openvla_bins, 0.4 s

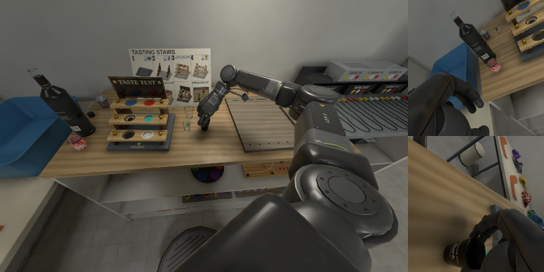R 5 -75 655, -32 50 81, -51 63 -59, 42, tips 15 18 124, 24 75 125, 6 75 125, -10 40 63, -21 39 57. L -470 111 229, -6 60 80, 33 77 -55, 26, tips 15 -26 125, 24 -67 126, 6 -67 125, -10 -40 66, -22 -39 59. Base. Head -34 46. Camera 493, 3 -67 -74

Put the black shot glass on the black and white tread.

119 110 102 129 134 135 70 128 129 128 128 127 128 128 127 128 128 128 125 128 129 126 128 128 128 128 128 128 69 128 128 128 128 128 128 128 128 128 128 128 128 128 128 128 128 128 128 128 128
